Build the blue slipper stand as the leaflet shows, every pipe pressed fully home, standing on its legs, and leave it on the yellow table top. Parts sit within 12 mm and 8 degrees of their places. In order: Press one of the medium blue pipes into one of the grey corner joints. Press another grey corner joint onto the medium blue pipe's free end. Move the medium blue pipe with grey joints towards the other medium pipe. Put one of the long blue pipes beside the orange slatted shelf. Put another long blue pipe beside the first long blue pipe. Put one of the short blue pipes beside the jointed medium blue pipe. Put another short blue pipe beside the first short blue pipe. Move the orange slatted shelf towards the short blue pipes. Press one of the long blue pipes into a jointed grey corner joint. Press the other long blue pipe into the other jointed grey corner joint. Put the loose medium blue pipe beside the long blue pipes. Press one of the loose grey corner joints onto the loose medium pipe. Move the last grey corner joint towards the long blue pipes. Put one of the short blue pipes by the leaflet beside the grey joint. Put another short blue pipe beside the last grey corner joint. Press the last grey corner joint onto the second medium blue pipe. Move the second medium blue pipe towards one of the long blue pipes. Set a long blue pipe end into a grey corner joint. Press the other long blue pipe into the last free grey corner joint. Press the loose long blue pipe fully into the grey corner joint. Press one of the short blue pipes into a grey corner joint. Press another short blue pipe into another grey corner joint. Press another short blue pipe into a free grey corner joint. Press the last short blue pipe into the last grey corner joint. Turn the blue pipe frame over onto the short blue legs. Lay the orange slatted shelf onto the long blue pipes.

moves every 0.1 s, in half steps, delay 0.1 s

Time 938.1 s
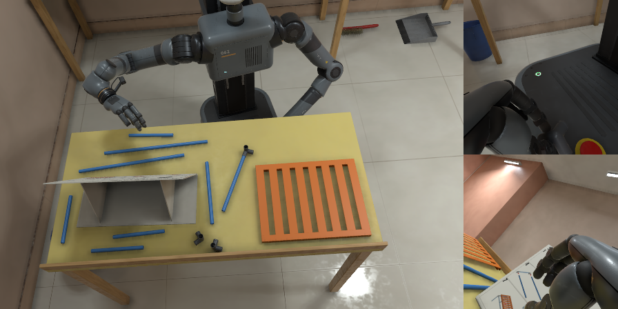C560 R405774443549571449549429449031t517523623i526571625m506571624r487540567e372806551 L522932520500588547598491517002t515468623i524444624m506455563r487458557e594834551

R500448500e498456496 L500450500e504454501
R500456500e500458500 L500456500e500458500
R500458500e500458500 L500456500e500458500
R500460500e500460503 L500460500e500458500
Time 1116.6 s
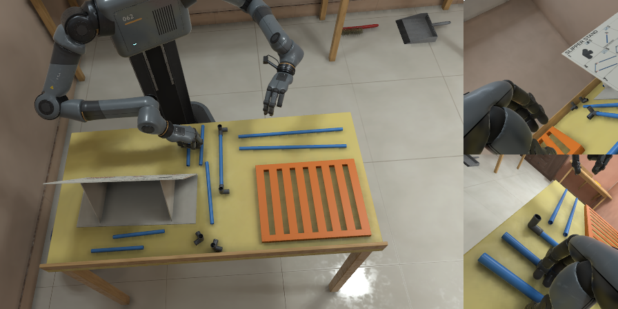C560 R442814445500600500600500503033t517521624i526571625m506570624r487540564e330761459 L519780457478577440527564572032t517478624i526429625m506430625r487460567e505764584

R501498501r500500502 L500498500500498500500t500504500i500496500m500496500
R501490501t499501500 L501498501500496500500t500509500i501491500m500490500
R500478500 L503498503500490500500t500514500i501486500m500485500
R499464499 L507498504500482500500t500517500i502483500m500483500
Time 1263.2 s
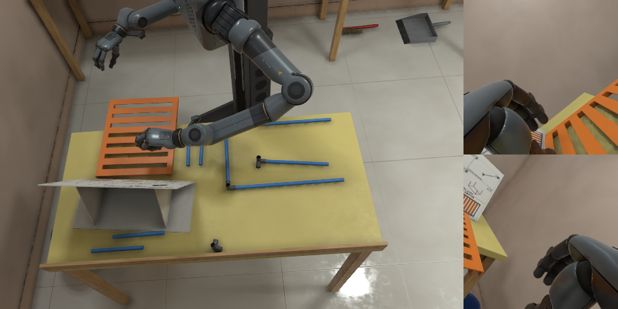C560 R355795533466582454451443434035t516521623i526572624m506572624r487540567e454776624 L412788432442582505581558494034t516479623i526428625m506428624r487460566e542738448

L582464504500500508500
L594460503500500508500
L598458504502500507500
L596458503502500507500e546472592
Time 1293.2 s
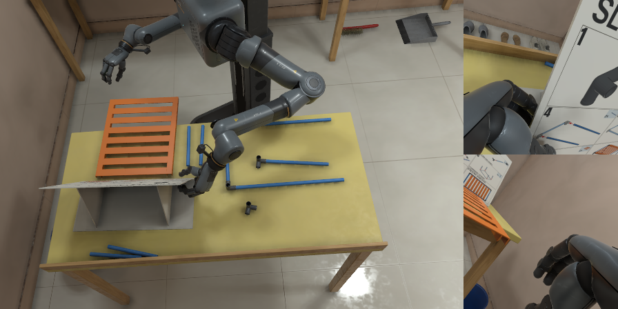C560 R355817533466582454451443434035t516521623i526572624m506572624r487540567e454798624 L443789395418550529500451587030t516477624i526430625m506430624r487459563e552760463

hold
Lt501500500
L501500499
L505498497
L511494497e498516509
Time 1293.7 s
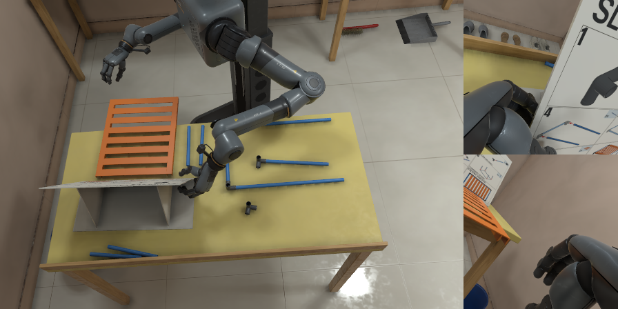C560 R355817533466582454451443434035t516521623i526572624m506572624r487540567e454798624 L443789394418550529500451587031t517477624i526429625m506430625r487460566e552760463

L521488495e497526516
L528480490e499516516
L536476487e505502515
L542474486e502510515
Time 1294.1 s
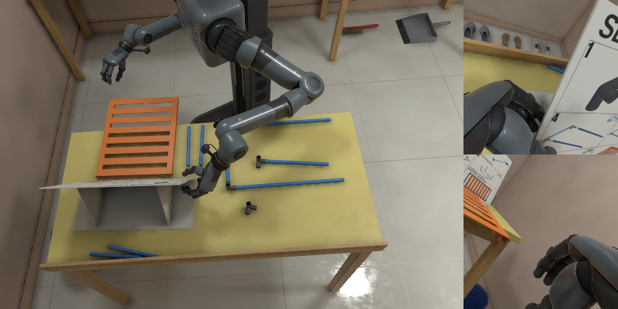C560 R355817533466582454451443434035t516521623i526572624m506572624r487540567e454798624 L448786393418550528500451587031t517477624i526429625m506430625r487460566e552763466

L543476485e497522516
L540476482499502499500e498514509
L533480478494506497500
L525488474490510494500
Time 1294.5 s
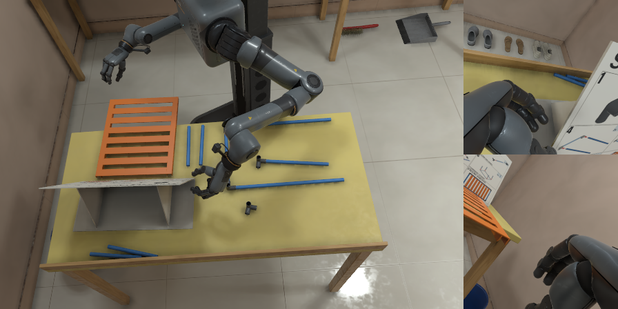C560 R355817533466582454451443434035t516521623i526572624m506572624r487540567e454798624 L457780389419551529501452588031t517477624i526429625m506430625r487460566e551766468

L517494472482516490500
L510500468478520486500
L507502466476520484500
L505502464474522485500
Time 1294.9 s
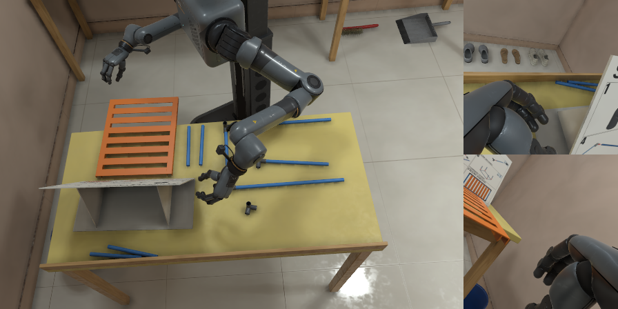C560 R355817533466582454451443434035t516521623i526572624m506572624r487540567e454798624 L461780383427561531509464593031t517477624i526429625m506430625r487460566e550763463

L505504464474522485500
L505504467475522486500
L505504467475522486500
L505504467475520483500
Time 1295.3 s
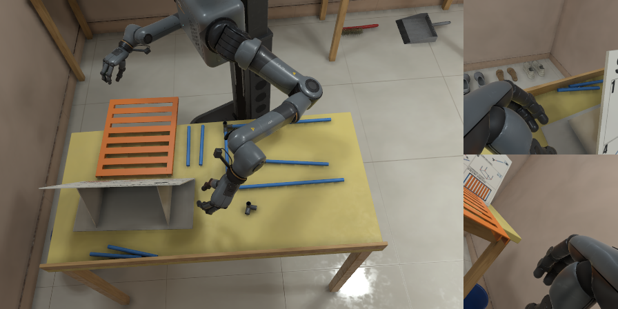C560 R355817533466582454451443434035t516521623i526572624m506572624r487540567e454798624 L462781375440575529522480596031t517477624i526429625m506430625r487460566e548761457

L505504467475520483500
L505504467475522486500
L504504466475522486500
L501504469474520487500e492488482
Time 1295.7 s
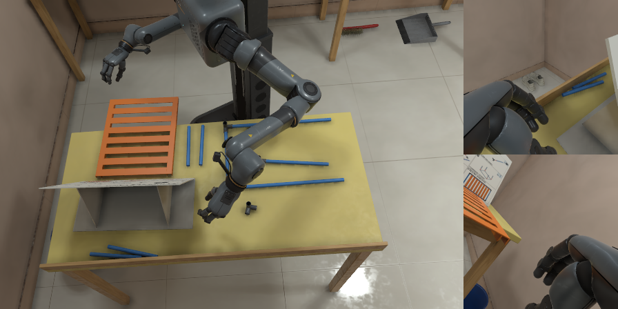C560 R355817533466582454451443434035t516521623i526572624m506572624r487540567e454798624 L464783368454586523536495593031t517477624i526429625m506430625r487460566e546759452

L498506472472520489500e495490488
L493508475471520493500
L486510477472520499500
L480512480472522502500
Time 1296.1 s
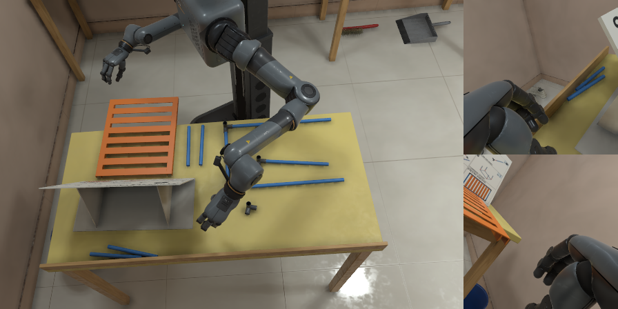C560 R355817533466582454451443434035t516521623i526572624m506572624r487540567e454798624 L463784361462592511550510586031t517477624i526429625m506430625r487460566e544759449

L479512481470522503500
L478512480470520503500
L478514483470520503500
L478512483469522505500
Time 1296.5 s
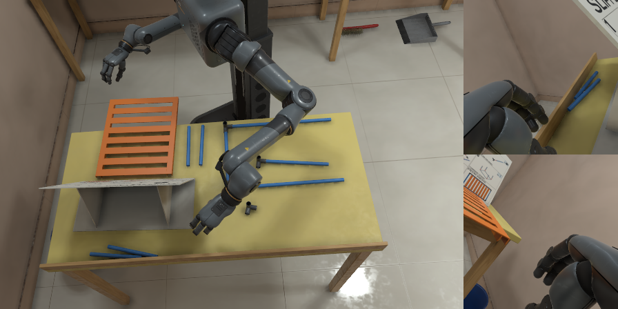C560 R355817533466582454451443434035t516521623i526572624m506572624r487540567e454798624 L458787356462592497563529572031t517477624i526429625m506430625r487460566e541763449

L479514481471522506500
L478514480472520504500
L476514482470520503500
L479512481470522503500
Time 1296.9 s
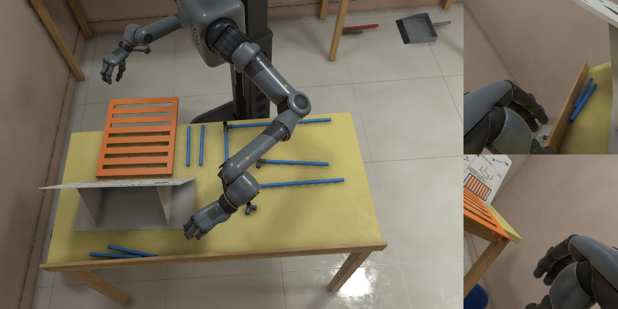C560 R355817533466582454451443434035t516521623i526572624m506572624r487540567e454798624 L453790352457589484572545554031t517477624i526429625m506430625r487460566e537769447

L479514481470522503500
L479516481472522504500
L478514480472522504500
L478514480470520503500
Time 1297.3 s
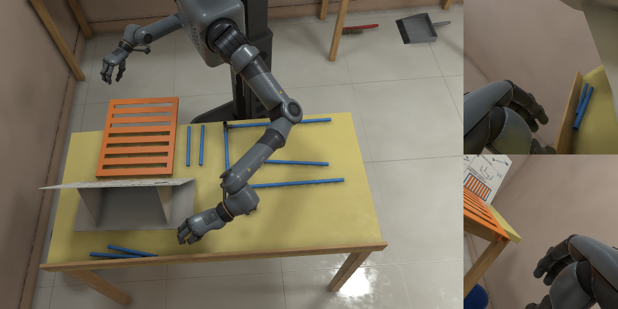C560 R355817533466582454451443434035t516521623i526572624m506572624r487540567e454798624 L449793347450582472577556530031t517477624i526429625m506430625r487460566e528775444

L481512483473518503500
L485512487477516501500
L490508491483512501500
L493504493490508502500
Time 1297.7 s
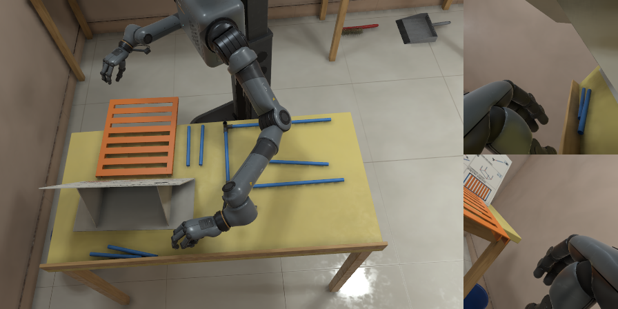C560 R355817533466582454451443434035t516521623i526572624m506572624r487540567e454798624 L444795343445575464578562508031t517477624i526429625m506430625r487460566e521779442

hold
hold
hold
Lt504498500i500496500m500499500
Lt527486498i502482500m500487503r500501507
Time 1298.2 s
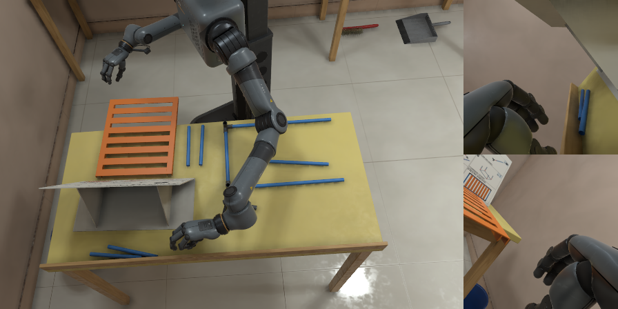C560 R355817533466582454451443434035t516521623i526572624m506572624r487540567e454798624 L444795343443574464578562505031t517477624i526429625m506430625r487460566e519779441

Lt547466486i504456492m500459502r500491533
Lt547448470i506440478m500441492r497450552
Lt522440457i505452476m500439479r492407530
Lt496451463i503476483m500462480r491406496
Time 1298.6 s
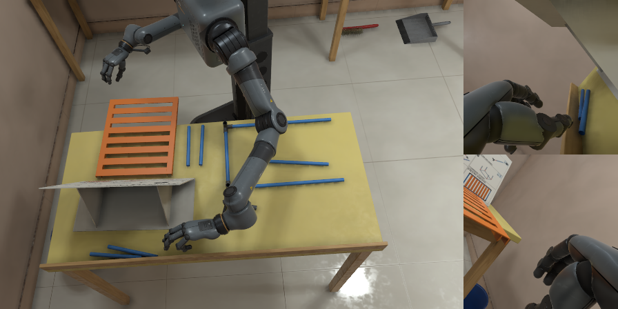C560 R355817533466582454451443434035t516521623i526572624m506572624r487540567e454798624 L444795343443574464578562505043t571437605i531376613m506380624r486435614e520779441

Li501491492r494443477
Lt494493496i500501501m500498498
Lt497506506i497522517m500522513r500502501
Lt492520512i494555527m500568514r505547521
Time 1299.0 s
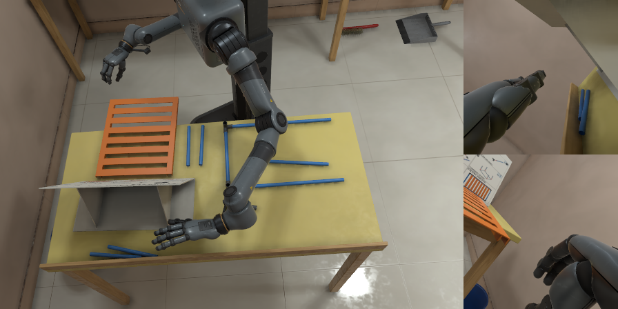C560 R355817533466582454451443434035t516521623i526572624m506572624r487540567e454798624 L444795343443574464578562505026t563401577i533363603m506355609r478357599e520779441

Lt481533511i492576520m500594481r508590504
Lt469542502i494564507m500575455r507590466
Lt470538494i496538497m500534456r504554452
Lt480521494i499514497
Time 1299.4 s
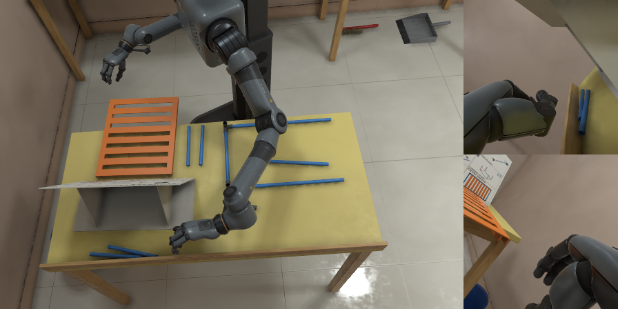C560 R355817533466582454451443434035t516521623i526572624m506572624r487540567e454798624 L444795342443574464578562505000t539438588i525441627m506454588r487455591e520779441

Lt490509495i500502500m500501493
Lt491503495i500498501r500501494
L496502499i500501500r500500495
L487504499t499501497i500504499r500499496
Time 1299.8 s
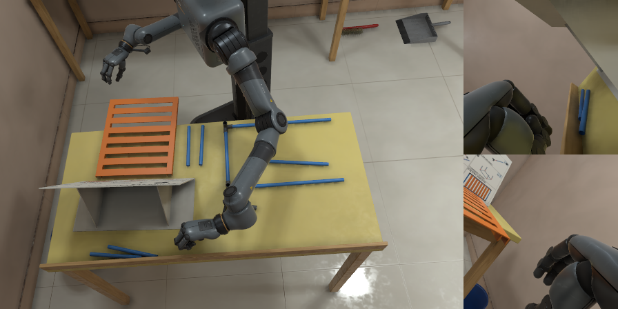C560 R355817533466582454451443434035t516521623i526572624m506572624r487540567e454798624 L444795342443574464578562505000t525455583i524448625m506456575r487461569e519779441

L474508499t499501498
L462516498i500503499
L452520497i500503499e478502488
L447522496
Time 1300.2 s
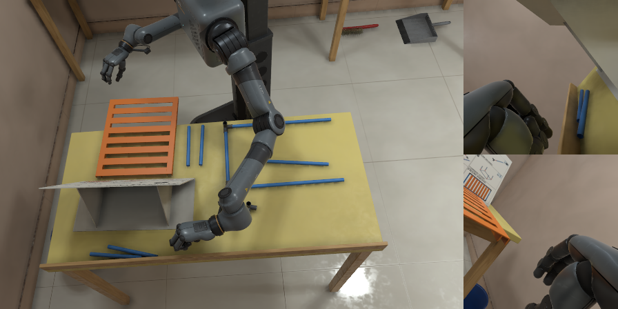C560 R355817533466582454451443434035t516521623i526572624m506572624r487540567e454798624 L437798342443574464578562505000t524456581i524452624m506456575r487460567e515780440

L445520496
L445520496
L449520497
L454522497
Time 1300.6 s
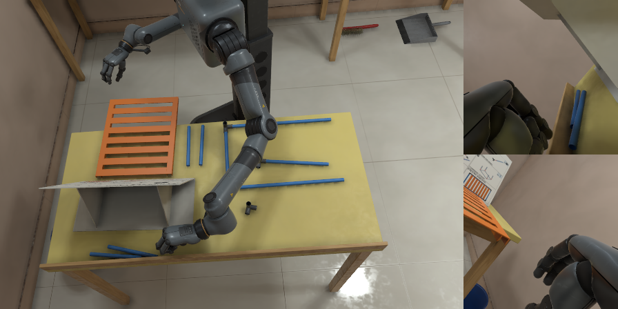C560 R355817533466582454451443434035t516521623i526572624m506572624r487540567e454798624 L425802341443574464578562505000t524456581i524453624m506456575r487460567e508781437

L463524496
L471524496
L481520497
L489518498
